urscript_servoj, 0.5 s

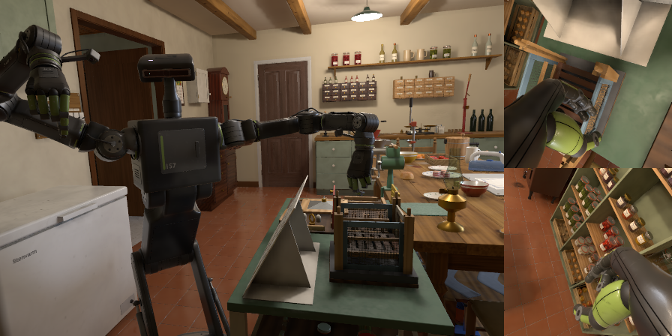R joints 10 116 25 110 111 -79 30, 376 -357 487, 0 0 -100, 100 0 0, 22, tips 15 21 124, 15 72 125, 6 43 74, -10 40 66, -21 39 60. L joints 113 74 -114 80 103 -87 -74, 421 517 232, -8 49 -87, -18 85 50, 23, tips 15 -28 125, 24 -65 126, 6 -66 126, -10 -40 66, -21 -39 60. Torso joints 441. Base. Camera 1206 -386 514, -85 50 -17, 52 86 -4
servoj([0.1760, 2.0251, 0.4426, 1.9266, 1.9307, -1.3716, 0.5229]) # right
rq_move(198) # right
set_thumb([0.015, 0.021, 0.124]) # right
set_index([0.015, 0.072, 0.125]) # right
set_middle([0.006, 0.043, 0.074]) # right
set_ring([-0.010, 0.040, 0.066]) # right
set_little([-0.021, 0.039, 0.060]) # right
servoj([1.9732, 1.2926, -1.9811, 1.4026, 1.7989, -1.5181, -1.2922]) # left
rq_move(195) # left
set_thumb([0.015, -0.028, 0.125]) # left
set_index([0.024, -0.065, 0.126]) # left
set_middle([0.006, -0.066, 0.126]) # left
set_ring([-0.010, -0.040, 0.066]) # left
set_little([-0.021, -0.039, 0.060]) # left
set_torso([0.441])
set_base([0.000, 0.000, 0.0000])

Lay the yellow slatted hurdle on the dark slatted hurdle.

set_middle([0.006, 0.043, 0.075]) # right
servoj([1.9671, 1.4005, -1.9044, 1.0861, 1.8307, -1.4945, -0.9979]) # left
rq_move(196) # left
set_middle([0.007, -0.066, 0.126]) # left
set_base([0.000, 0.000, 0.0001])
